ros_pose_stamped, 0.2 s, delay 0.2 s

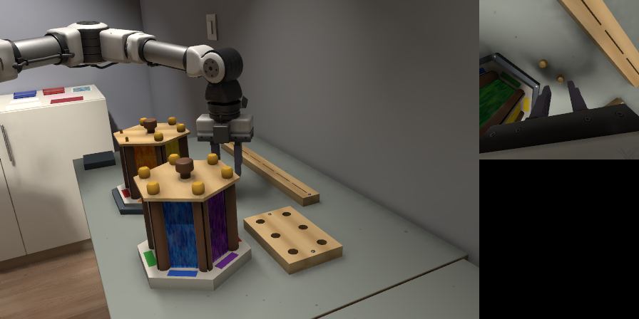R 745 -8 55, -1 0 -100, 89 -45 -1, 33. Base. Camera 551 -798 388, 25 90 -35, 96 -29 -5
pose: {position: {x: 0.7454, y: -0.0080, z: 0.0553}, orientation: {x: -0.852, y: -0.524, z: 0.002, w: 0.004}}
gripper: {position: 0.0331}
base: {forward: 0.0000, left: 0.0000, turn_left: 0.000}

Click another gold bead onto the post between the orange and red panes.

pose: {position: {x: 0.7456, y: -0.0080, z: 0.0425}, orientation: {x: -0.852, y: -0.524, z: 0.001, w: 0.003}}
base: {forward: -0.0001, left: -0.0001, turn_left: 0.000}
